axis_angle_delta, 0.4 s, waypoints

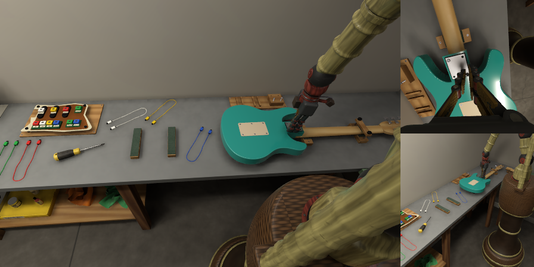R 502 -107 101, 0 0 -100, -98 20 0, 7. Base. Camera -89 362 832, 62 -7 -78, -7 -100 3

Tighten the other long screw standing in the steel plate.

position: -0.3 0.4 0.1; rotation: 0.00 0.00 -1.00 55.8; gripper: 0.0
base: 0.0 0.0 0.0
